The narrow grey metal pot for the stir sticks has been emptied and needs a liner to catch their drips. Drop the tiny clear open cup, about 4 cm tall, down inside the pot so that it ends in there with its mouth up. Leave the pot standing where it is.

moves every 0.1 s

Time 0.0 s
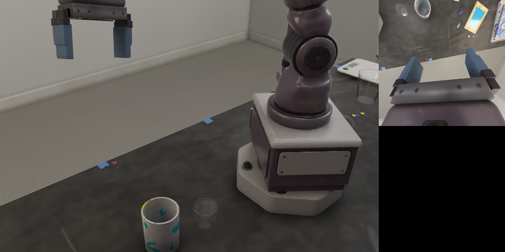C531 R464558395499594467427477436094e537491416

hold
R505505498500502499500
R513514496500504498495
R521523494501506497500
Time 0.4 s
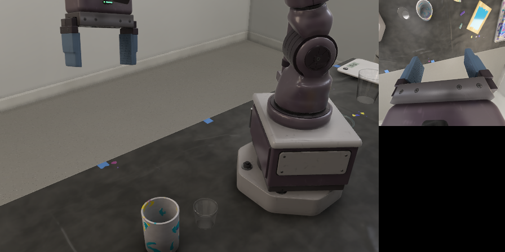C531 R468562394500594467424478439089e538491416

R528530492501509496500
R531533491501510496500
R531534491501510496496
R531535491501510496500
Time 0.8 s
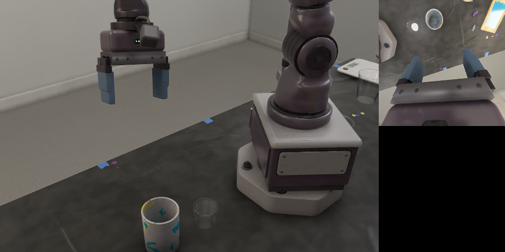C531 R482577390501595468414484451085e543489415

R531535491501511495500
R531535492501510495500
R530536493501510495495
R529537493502510496500
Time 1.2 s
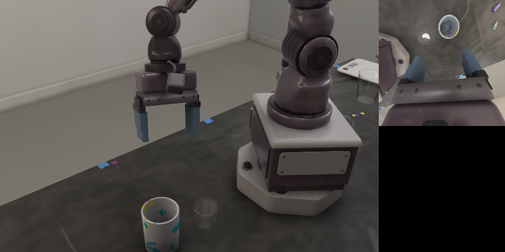C531 R495593386502595470407491465080e542490414

R529537493502510496500
R527538494501510495500
R525539495500510495495
R521538496501509497500
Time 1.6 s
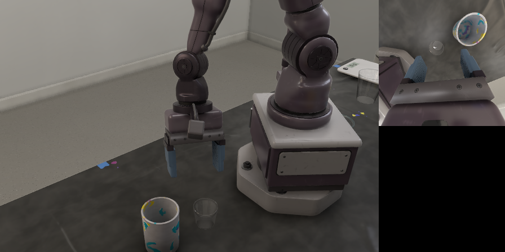C531 R507610384504596471402498480075e531493411

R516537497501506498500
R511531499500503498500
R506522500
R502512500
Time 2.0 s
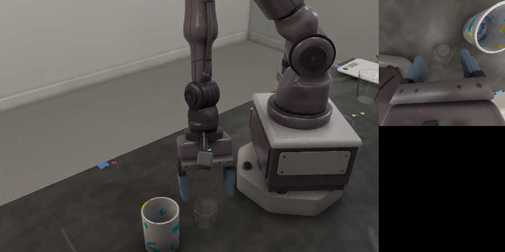C531 R511623383505596471401501484075e513504419

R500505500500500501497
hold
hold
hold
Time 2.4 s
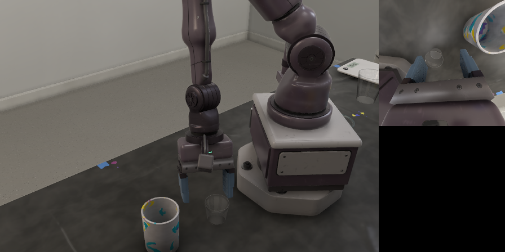C531 R511623383504596471401500484072e510506423

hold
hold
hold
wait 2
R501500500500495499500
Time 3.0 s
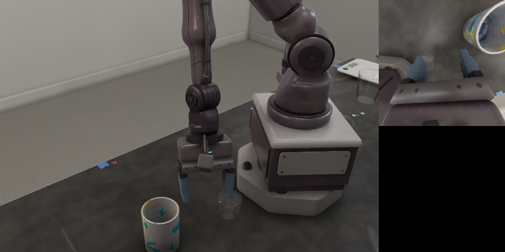C531 R511623383505596471401500483072e510506422

R502500501499489499500
R504500501499485499500
R506500502499483499500
R507501503498482499500
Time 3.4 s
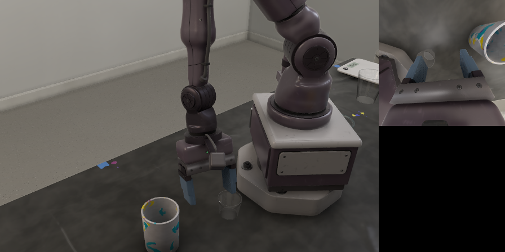C531 R513623384513595472408501460072e513504414

R507501504498482499500
R508502504499482499500
R509502504499482499500
R511502504499482499500
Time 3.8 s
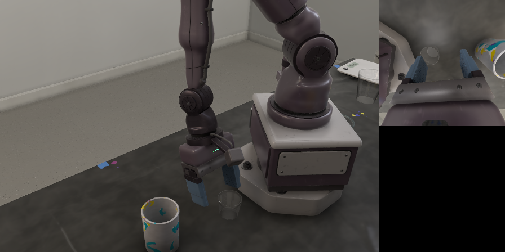C531 R517624386522594474423501436072e512504411

R511503505499482499500
R511503506499482499500
R511503506498482499500
R511503505498484499500
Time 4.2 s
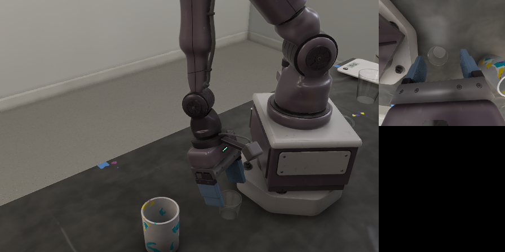C531 R522625388530593479443500418072e511506410

R509504504499488499494
R505509502500493500500
R502514501500498500493
R501513501
